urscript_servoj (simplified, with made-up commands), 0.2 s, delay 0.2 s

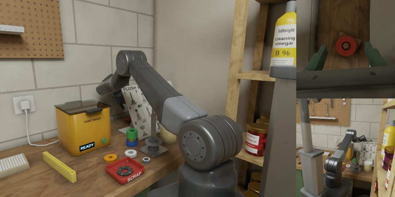R joints -10 71 35 -34 69 87, 843 -36 95, 22 -49 -84, -91 -41 1, 73. Torso joints 516. Base. Camera -262 316 417, 89 -40 -21, -41 -91 0
servoj([-0.1731, 1.2464, 0.6104, -0.5927, 1.1967, 1.5125])
rq_move(85)
set_torso([0.516])
set_base([0.000, 0.000, 0.0000])

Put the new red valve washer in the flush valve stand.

servoj([-0.1633, 1.2621, 0.7207, -0.7341, 1.0362, 1.5752])
set_base([0.000, 0.000, -0.0003])
